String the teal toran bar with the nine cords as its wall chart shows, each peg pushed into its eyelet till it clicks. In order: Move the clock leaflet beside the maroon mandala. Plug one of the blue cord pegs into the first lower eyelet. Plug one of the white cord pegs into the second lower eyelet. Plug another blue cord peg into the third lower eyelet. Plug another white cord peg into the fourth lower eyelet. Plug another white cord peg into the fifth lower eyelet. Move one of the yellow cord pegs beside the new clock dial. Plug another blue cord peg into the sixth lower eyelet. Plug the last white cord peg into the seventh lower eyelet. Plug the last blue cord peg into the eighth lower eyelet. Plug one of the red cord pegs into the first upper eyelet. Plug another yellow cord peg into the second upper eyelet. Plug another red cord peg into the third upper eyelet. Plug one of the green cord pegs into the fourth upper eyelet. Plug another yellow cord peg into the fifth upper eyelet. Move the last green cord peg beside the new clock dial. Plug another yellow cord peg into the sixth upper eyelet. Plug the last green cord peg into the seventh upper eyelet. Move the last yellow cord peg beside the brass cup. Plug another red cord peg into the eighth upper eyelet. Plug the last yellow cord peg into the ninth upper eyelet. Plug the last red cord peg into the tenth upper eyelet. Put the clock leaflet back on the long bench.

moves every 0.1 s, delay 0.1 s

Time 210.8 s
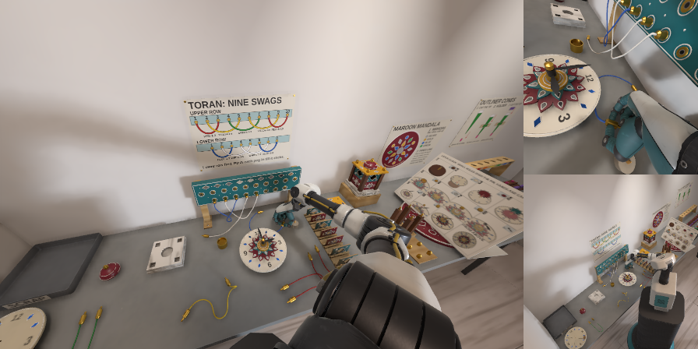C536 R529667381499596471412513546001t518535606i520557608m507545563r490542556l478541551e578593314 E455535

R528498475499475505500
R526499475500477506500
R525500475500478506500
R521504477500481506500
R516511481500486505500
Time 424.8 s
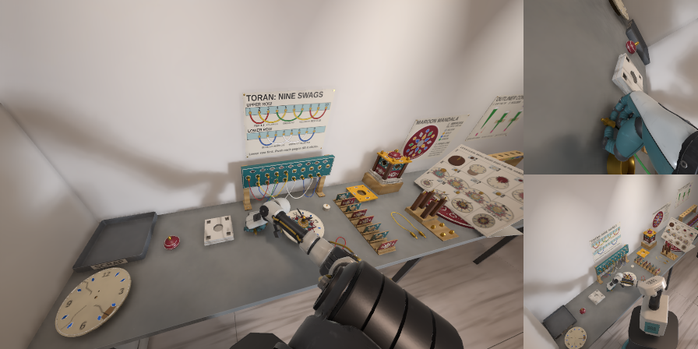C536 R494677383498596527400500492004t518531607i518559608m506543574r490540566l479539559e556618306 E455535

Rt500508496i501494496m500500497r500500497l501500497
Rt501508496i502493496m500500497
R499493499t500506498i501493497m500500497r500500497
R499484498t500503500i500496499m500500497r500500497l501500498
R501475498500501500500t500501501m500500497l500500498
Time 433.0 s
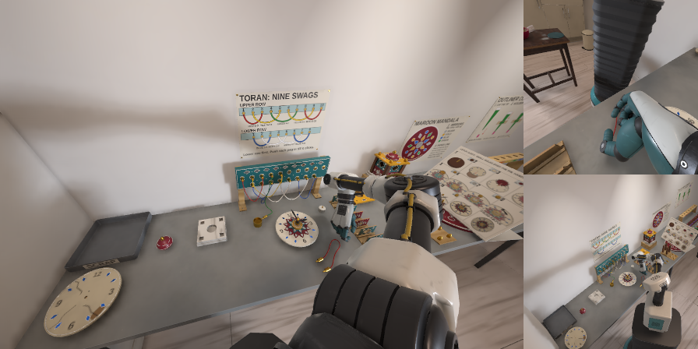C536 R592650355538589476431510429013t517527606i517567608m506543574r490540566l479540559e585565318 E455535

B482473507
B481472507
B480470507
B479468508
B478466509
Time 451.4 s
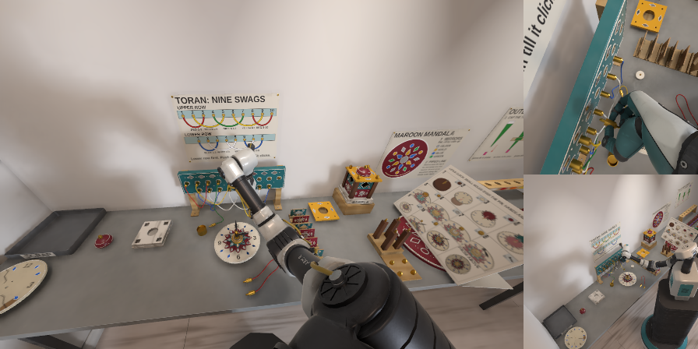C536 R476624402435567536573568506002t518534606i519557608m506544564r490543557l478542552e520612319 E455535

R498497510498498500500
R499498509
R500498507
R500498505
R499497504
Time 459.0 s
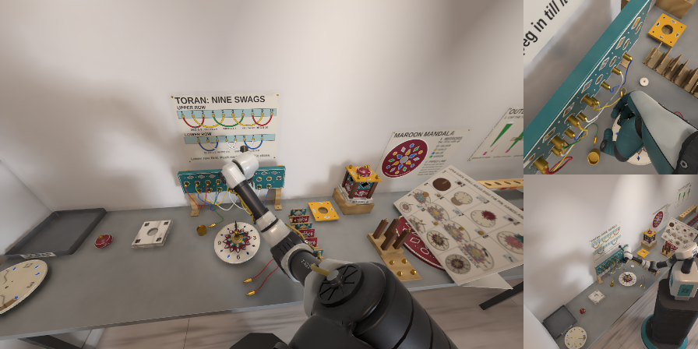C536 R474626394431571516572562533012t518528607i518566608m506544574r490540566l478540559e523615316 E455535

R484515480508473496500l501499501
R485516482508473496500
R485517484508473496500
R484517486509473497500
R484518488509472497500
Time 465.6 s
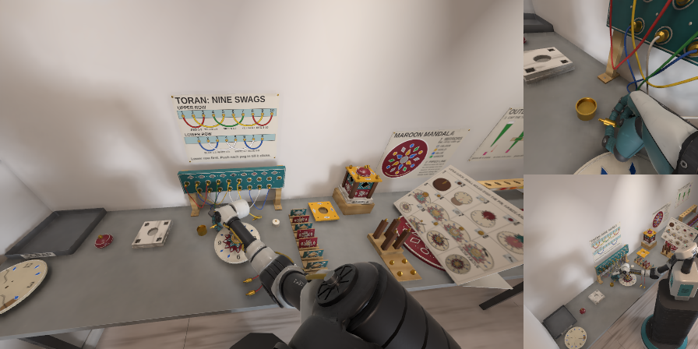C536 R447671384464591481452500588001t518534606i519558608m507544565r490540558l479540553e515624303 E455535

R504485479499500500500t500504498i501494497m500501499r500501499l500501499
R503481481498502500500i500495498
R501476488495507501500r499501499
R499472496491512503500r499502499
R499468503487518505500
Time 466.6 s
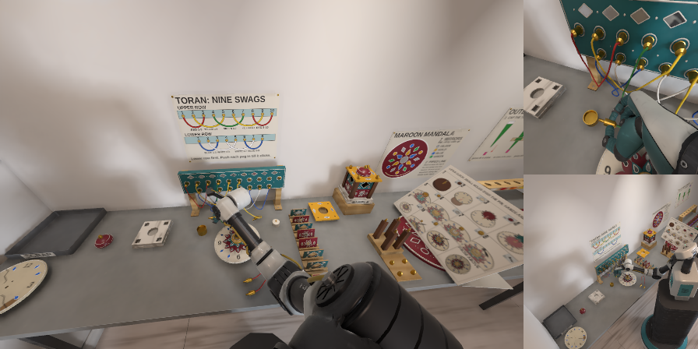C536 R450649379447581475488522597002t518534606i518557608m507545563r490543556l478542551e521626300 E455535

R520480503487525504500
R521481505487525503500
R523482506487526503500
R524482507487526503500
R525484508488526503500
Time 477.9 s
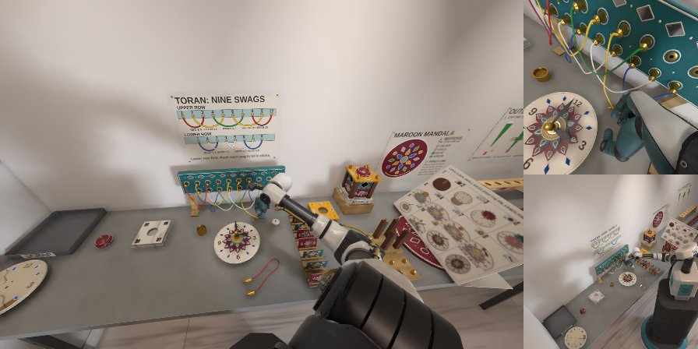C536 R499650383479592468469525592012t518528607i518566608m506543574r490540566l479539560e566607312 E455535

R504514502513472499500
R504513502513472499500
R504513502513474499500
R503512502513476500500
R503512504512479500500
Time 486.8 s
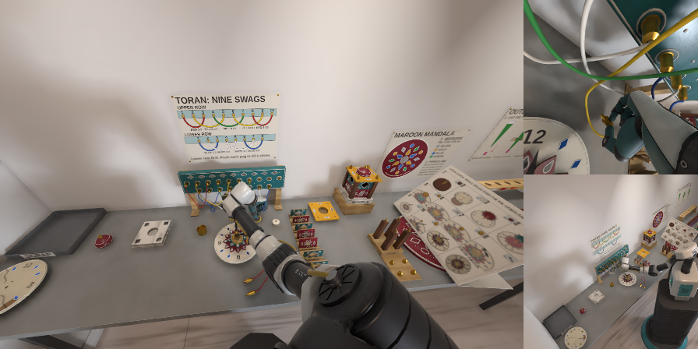C536 R499662393523594476527517595002t517534607i519557608m506545563r490542556l478541551e517619309 E455535

R495468492501484506500
R495475494500484505500
R496483495500487504500
R497489497500492503500
hold
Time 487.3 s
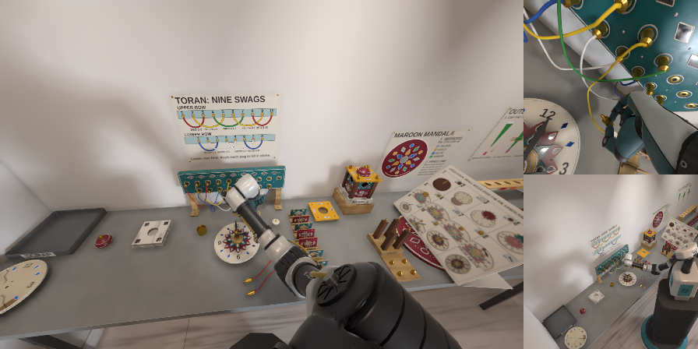C536 R497650391519596482504517598002t517534607i519557608m506545563r490542556l478541551e525621308 E455535

R500497499
hold
hold
hold
hold
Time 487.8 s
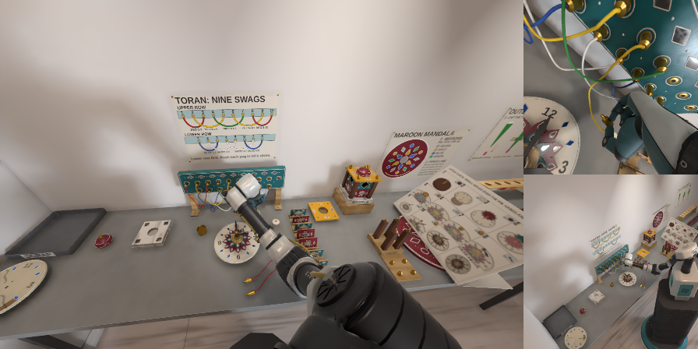C536 R497650391519597483502517598002t517534607i519557608m506545563r490542556l478541551e526621308 E455535

hold
hold
hold
hold
hold
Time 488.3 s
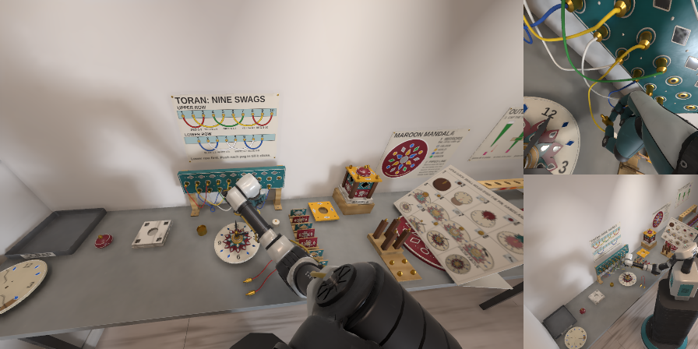C536 R497650391519597483502517598002t517534607i519557608m506545563r490542556l478541551e526621308 E455535

hold
hold
hold
R489499491501496501500
R476500483501492502500
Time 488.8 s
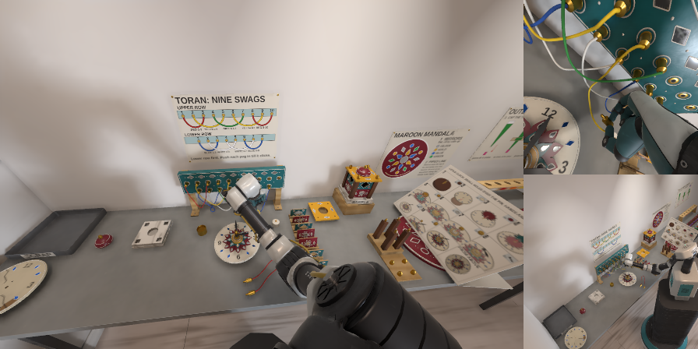C536 R497650391519597483502517598002t517534607i519557608m506545563r490542556l478541551e526621308 E455535

R460501476502487504500
R452500475502484505500
R448501480502483506500
R449502488503484506500
R449503498503485506500
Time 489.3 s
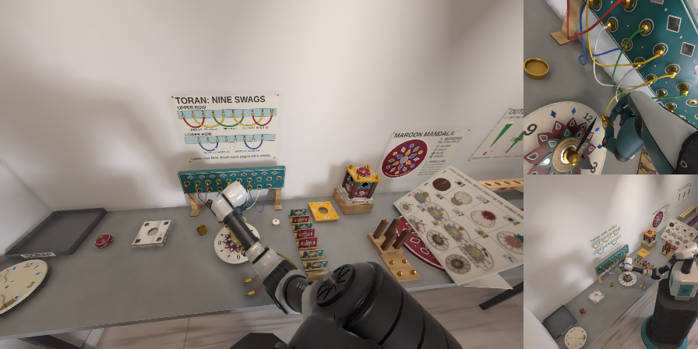C536 R477651382515598490478514597002t517534607i519557608m506545563r490542556l478541551e517625301 E455535

R448504505504485507500
R452506511504487507500
R460512513503489507500
R470523514502491506500
R477534512502491506500
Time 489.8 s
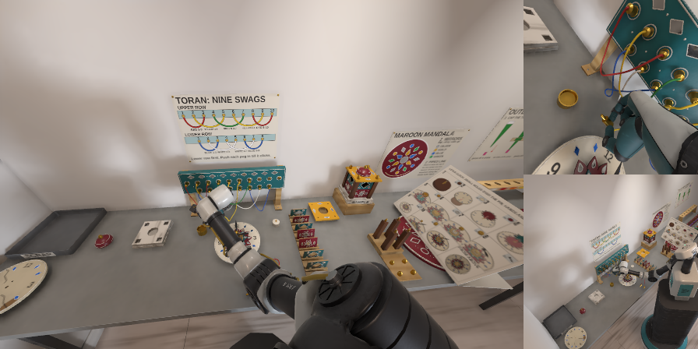C536 R455655387507600497457506590002t517534607i519557608m506545563r490542556l478541551e505622300 E455535

R483540510502493506500
R486538509502495505500
R489533506
R491525504501499502500
R494515501
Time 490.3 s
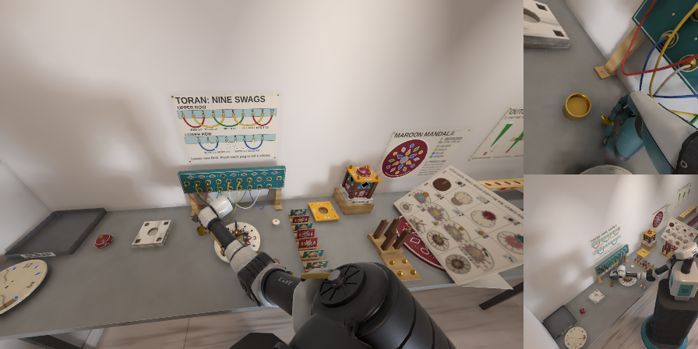C536 R446673392501600499449501586002t517534607i519557608m506545563r490542556l478541551e501619303 E455535

R496508500
hold
hold
hold
hold
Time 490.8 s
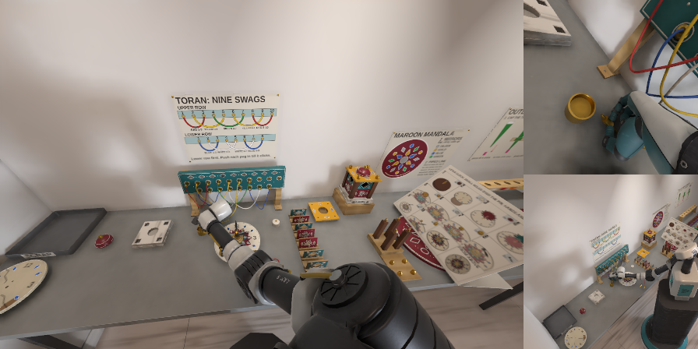C536 R445676392500600500449500586002t517534606i519557608m506545563r490542556l478541551e499618304 E455535

hold
hold
hold
hold
hold
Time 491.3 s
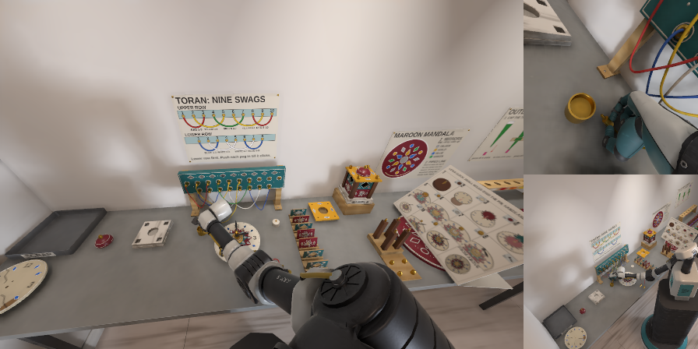C536 R445676392500600500449500586002t517534606i519557608m506545563r490542556l478541551e499618304 E455535

hold
hold
hold
Rt501508496i501492496r500501500
Rt500503499i500497499
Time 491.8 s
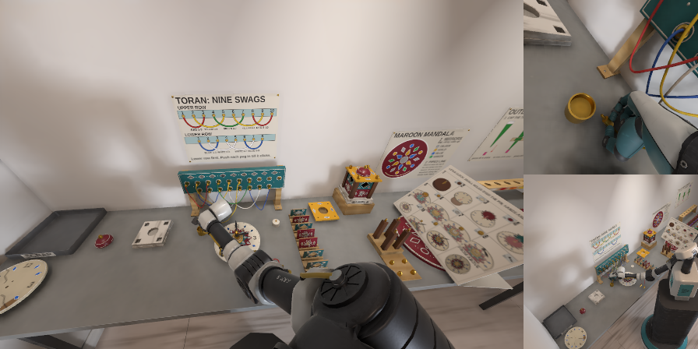C536 R445676392500600500449500586002t517534606i519557608m506545563r490542556l478541551e499618304 E455535

Rt500499500i500501500r500499500
Rt500496500i500503500r500499500
Rt500494501i500505500
Rt500493500i499509499m500499505r500499502l500500503
Rt500497500i499507500m500500506r500499506l500499503
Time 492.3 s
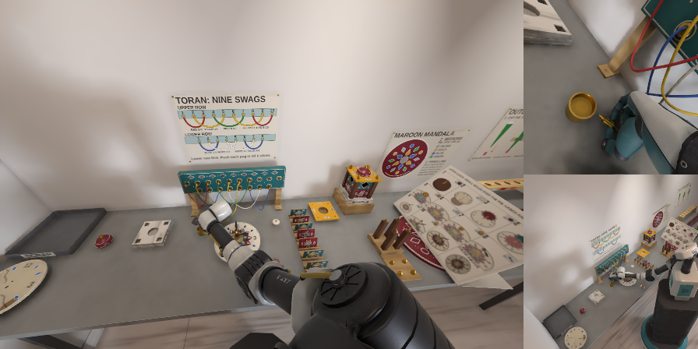C536 R445677392500600500449500586009t517529607i519561608m506545563r490542556l478541551e499618304 E455535

Ri499504500m500500506l501498506
Rt500501500m500500506
Rt500501500i500499500m500499505r500500502l500500503
R500497499m500499504r500500502l500500502
R501490498r500500502l500500502
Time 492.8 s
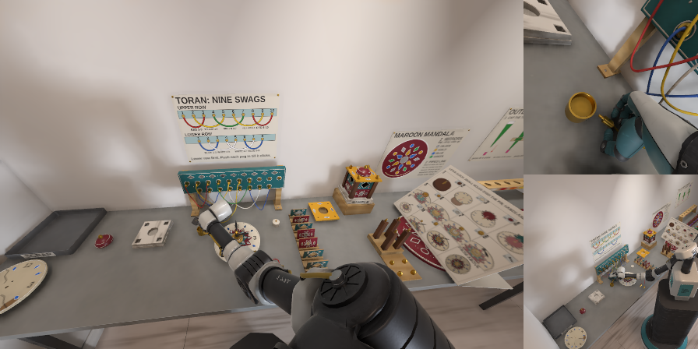C536 R445676392500600500449500586012t517527607i518566608m506544573r490541563l478540557e499618303 E455535

R502483496r500500502
R503478494r500500502
R503477493
R503477491
R503479489
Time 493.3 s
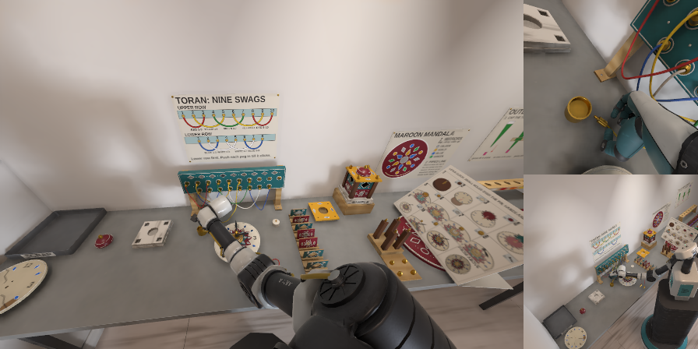C536 R446669390500600500449500586012t517528607i518566608m506544574r490541566l478539559e501620302 E455535

R504479487
R506480483501500501500
R510482475501501503500
R516485465502502504500
R521487455502503506500
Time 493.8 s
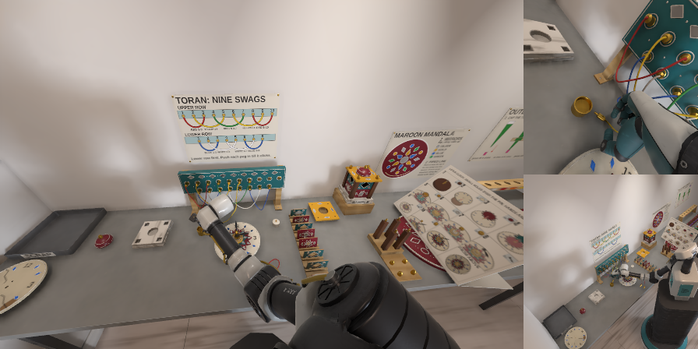C536 R449660382497600501450498586012t517528607i518566608m506544574r490541566l478539559e505624296 E455535

R525488450503503508500
R527490449502503509500
R528493451501503509500
R527497455499503509500
R526500459498503508500
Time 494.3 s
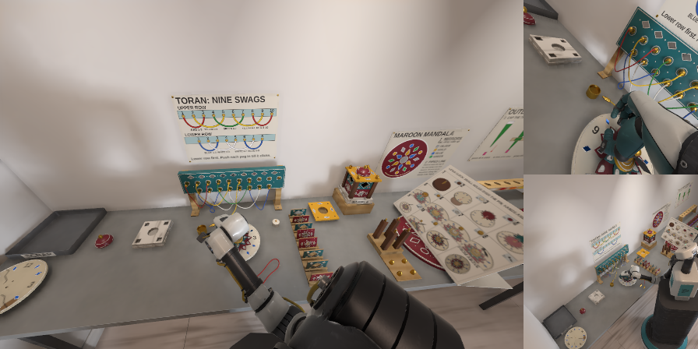C535 R460656360485599506455488589012t517528607i518566608m506544574r490541566l478539559e521635276 E455535

R528502460497503507500
R531505459496504507500
R535508456495504508500
R538510454494504508500
R540512453493504507500
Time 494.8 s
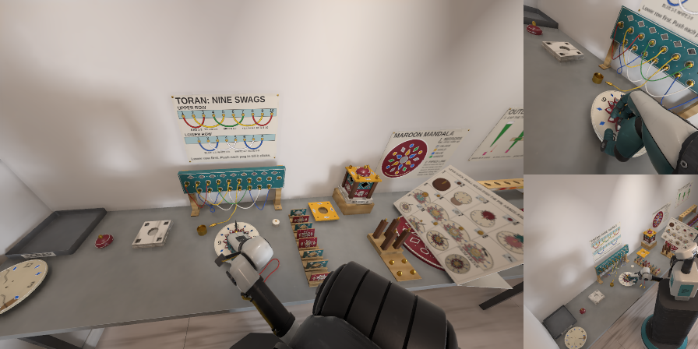C535 R474658340472596502462487592012t517528607i518566608m506544574r490541566l478539559e540636257 E455535

R540513453491504506500
R539514454490504506500
R537513457491504505500
R530510465492503503500
R521507475494502502500
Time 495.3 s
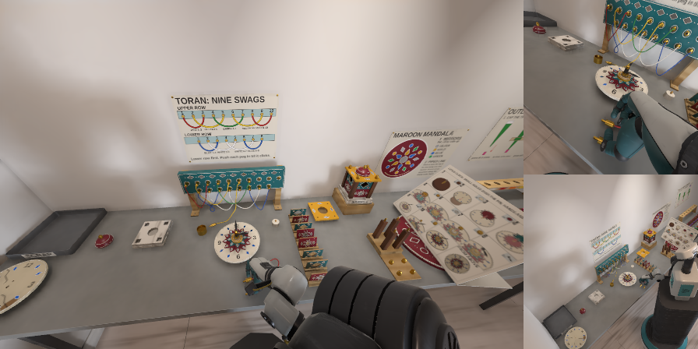C535 R492665319462592492470496595012t517528607i518566608m506544574r490541566l478539559e567624239 E455535

R510503487
R503501495
hold
hold
hold
hold
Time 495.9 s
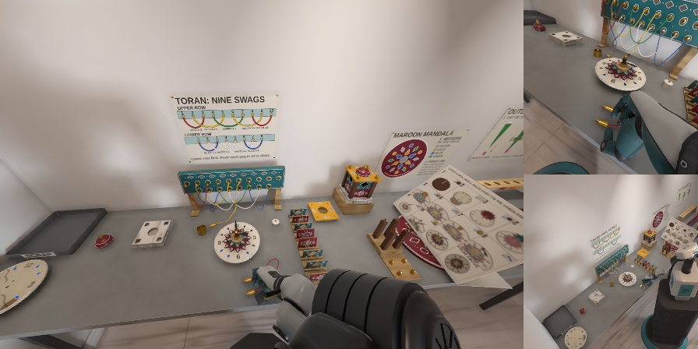C535 R497666314461591488471500596012t517528607i518566608m506544574r490541566l478539559e575617235 E455535

R498500500
R497500501
R497500501
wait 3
R496506502t500502499i500498499
R494513504500501499500t500504498i500496498m500500498r500500498l501500499
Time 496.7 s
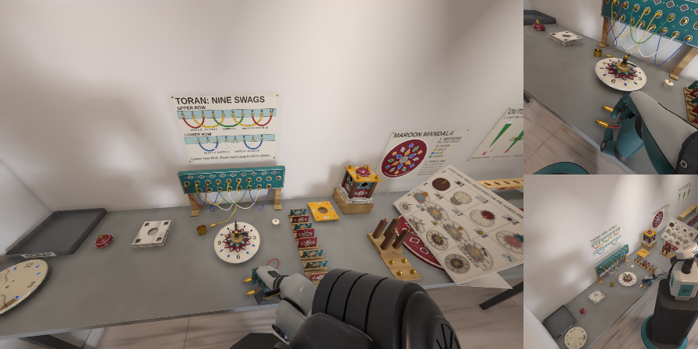C535 R496666314461591488471500596012t517528607i518566608m506544574r490541566l478539559e575618235 E455535

R492516504t500502499i500498499m500500501r500499500l501500500
R492515503t500503499i500497499m500500499r500500499l500500499
R494513502t500498501i500501501m500500501r500500501l500500501
R496511502499501500500t500499501m500500501
R497509500
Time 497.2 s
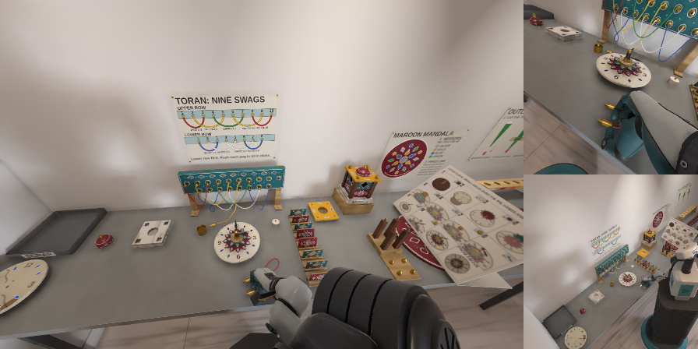C535 R494673315461592489472500596007t517531605i518563607m506543573r490540565l479539559e569621235 E455535

R497508500
R497506499
R497504500
R498502500
hold
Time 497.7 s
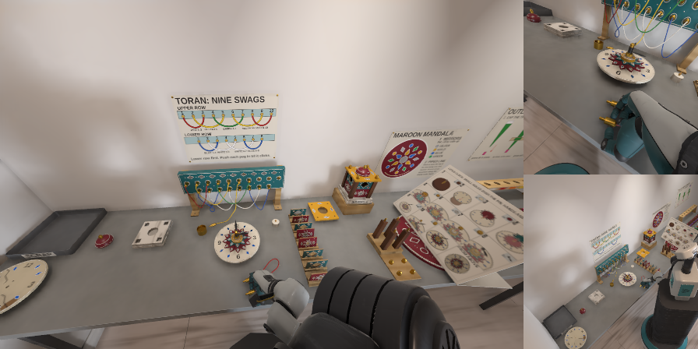C535 R493677315461591488472501596009t517530606i518564608m506543574r490540566l479539560e566622234 E455535

hold
Rt500505500i500495500
hold
hold
Ri501495500
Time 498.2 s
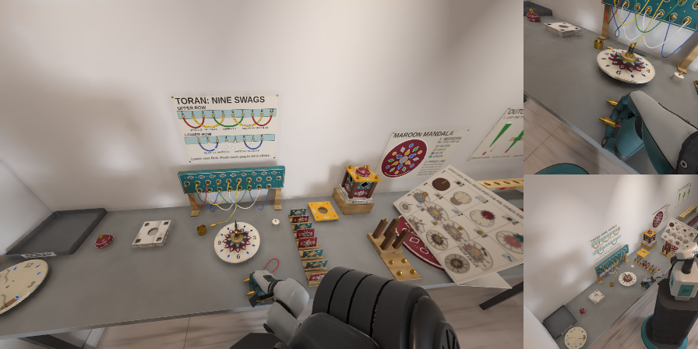C535 R493677316461591488472501596003t518534606i518560608m506543574r490540566l479539560e566623234 E455535

Rt500498499i500499499
Rt501502498i501496498m500500498r500500498l500500498
Rt501506496i501493496m500500497r500500497
Rt501505498i501496498m500500497l501500497
R499498500t500503499i500497499m500500497r500500497
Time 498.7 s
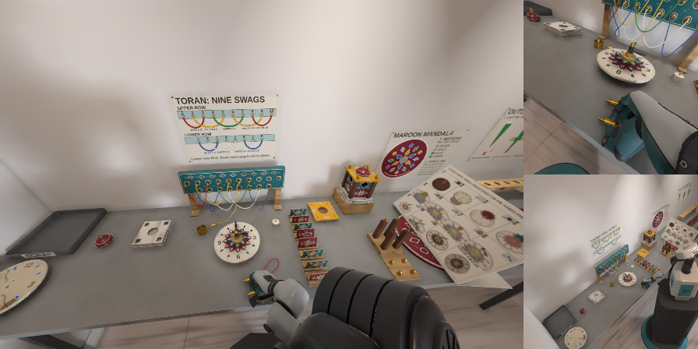C535 R493677316461591488472501596001t518534605i519558607m506543572r490540564l478539558e566623234 E455535

R500493500t500502500m500500497r500500497l501501498
R501487501m500500497l500500498
R500484503499499500500m500500497r500500497l500500498
R499483505498498500500t500504499i501496499m500500497l500500498
R495484508495496500500
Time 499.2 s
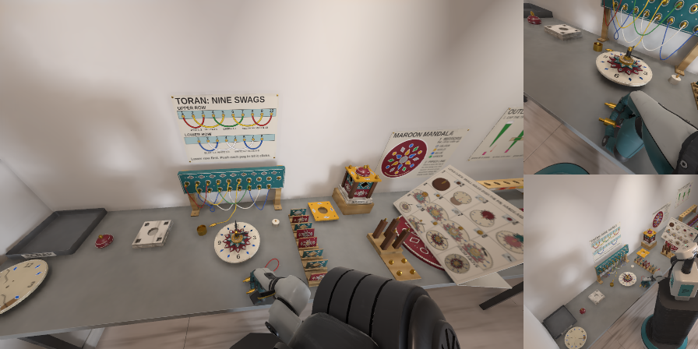C535 R494673316461591487472502596002t518534606i518558607m506543568r490540560l479540555e569622236 E455535

R492484511493495501500m500500497r500501498l500501498
R487479513491493501500
R484473512488492501500
R481468511486490499500i500495497m500501499r500501499l500501499
R481467510484489498500t501505498i501494497
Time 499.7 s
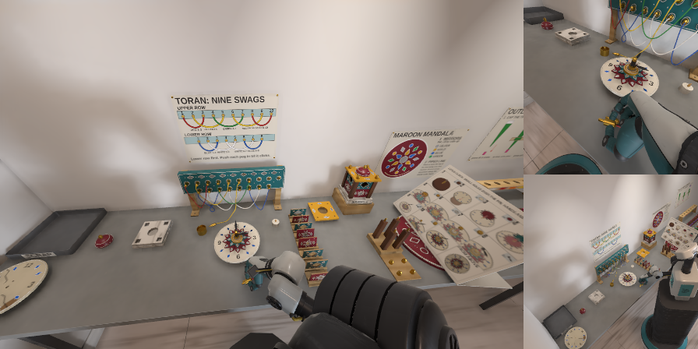C535 R489664321462588471462514591001t518534606i519558608m506544564r490541558l478541552e576621255 E455535

R483465510483487495500t501506497i501493497m500501499r500501499l500501499
R486462510481486493500t501507496i502493496r500501499
R491455510480486491500t501508496i501492496
R496450510479487489500t501509496i502491495
R500443509479489489500i501491495r499501499
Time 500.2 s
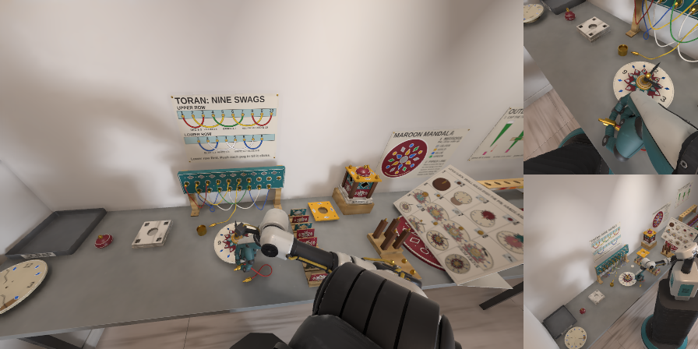C536 R484646324479577440447543573001t518535606i518557608m506545563r490542556l478542551e578612292 E455535

R503439508480491491500
R505435506480492493500
R507433504480493495500
R507433504482495497500
R507434506485497498500
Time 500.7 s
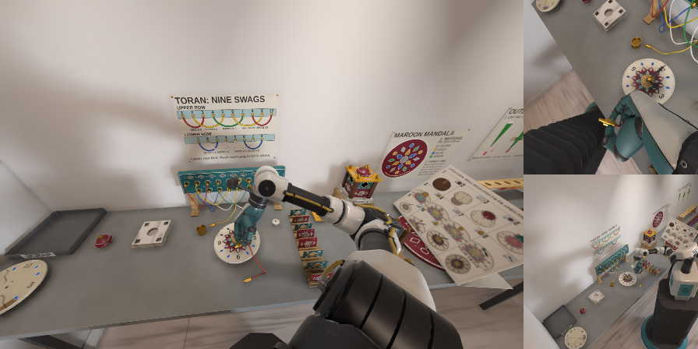C536 R488616325498555417446570547001t518535606i518557608m506545563r490543556l478542551e574591318 E455535

R507437511490501498500
R506439517494504499500
R505444523497508499500
R504449527500511500500
R501460531503514500500
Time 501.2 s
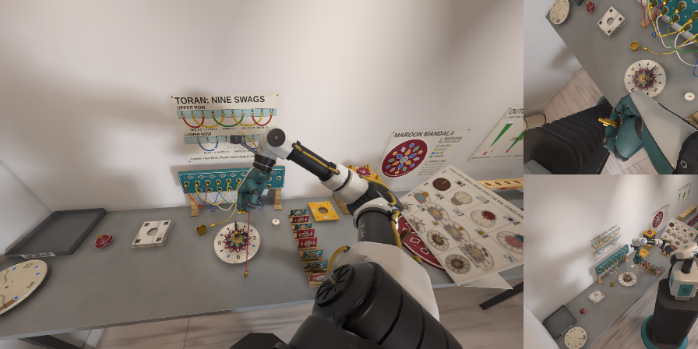C536 R491588333494545411450576542001t518535606i518557608m506545563r490543556l478542551e572577327 E455535

R498467536506518500500
R495474543509522500500
R493477549511526500500
R490481555512530501500
R487487557511532502500
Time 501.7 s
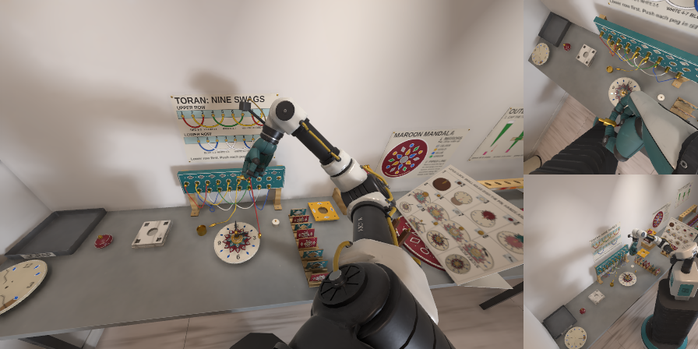C536 R489574353465556424469569565001t518535606i518557608m506545563r490543556l478542551e569573330 E455535

R484496558509532503500
R480504556508532505500
R477513553506532505500
R475519548505531506500
R476524539504528505500
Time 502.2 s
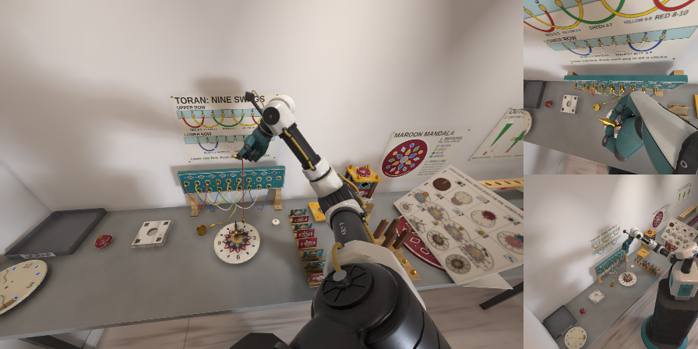C536 R480575382431560459504559581001t518535606i518557608m506545563r490543556l478542551e556583333 E455535

R477527532503526505500
R480526524503522504500
R483524518502518503500
R486523512502515502500
R489523508501514502500
